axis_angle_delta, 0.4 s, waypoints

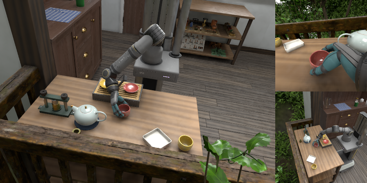R 526 -83 32, 20 74 -64, 96 -26 0, 60, tips 13 1 105, 18 73 105, 3 74 105. Base. Camera 1304 36 768, -79 -7 -61, -15 98 9

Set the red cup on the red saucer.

position: -0.4 0.0 2.2; rotation: -0.01 0.16 0.99 0.2; gripper: 4.5; thumb: 0.0 1.1 0.1; index: -0.1 -0.9 0.0; middle: 0.0 -0.5 0.0
base: 0.0 0.0 0.0
